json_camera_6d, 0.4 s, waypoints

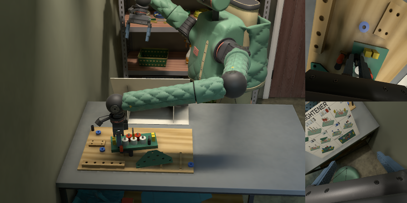R -85 -346 2092, -16 98 14, -91 -20 35, 110. L -153 187 1764, 2 85 53, -12 -52 84, 14. Base. Camera 1140, -2 -85 -53
{"right": {"position": [-0.085, -0.346, 2.092], "rotation": [-0.373, 0.076, -0.925, -0.914, -0.202, 0.352], "gripper": 0.110}, "left": {"position": [-0.153, 0.187, 1.764], "rotation": [-0.992, 0.079, -0.094, -0.122, -0.522, 0.844], "gripper": 0.014}, "base": [0.000, 0.000, 0.000]}

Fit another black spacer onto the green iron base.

{"right": {"position": [-0.084, -0.346, 2.091], "rotation": [-0.376, 0.075, -0.924, -0.914, -0.195, 0.356], "gripper": 0.110}, "left": {"position": [-0.153, 0.174, 1.755], "rotation": [-0.994, 0.072, -0.082, -0.108, -0.525, 0.844], "gripper": 0.029}, "base": [0.000, 0.000, 0.000]}
